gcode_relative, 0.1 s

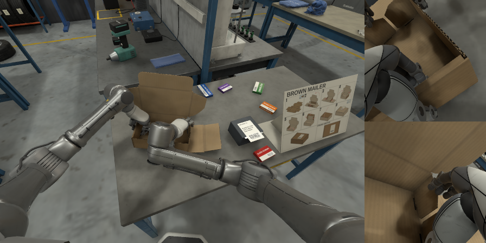R 584 44 68, 14 -8 -99, 86 -48 16, 104, tips 8 -21 127, 25 124 128, 6 125 129, -12 124 125. L 610 247 50, 1 23 -97, 3 97 23, 17, tips 15 -31 135, 25 -64 135, 6 -65 135, -11 -46 66. Base. Head 3 49. Camera 131 5 697, 65 4 -76, 6 -100 0

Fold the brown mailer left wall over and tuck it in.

T1 G91 G1 X0.0 Y0.0 Z0.0 A0.0 B0.0 C0.0 S103.6
T2 G91 G1 X0.1 Y0.3 Z0.8 A-0.9 B0.0 C0.0 S17.1
T2 M100 (ring) 0.0 -0.1 1.9
M100 (base) -0.1 0.0 0.0
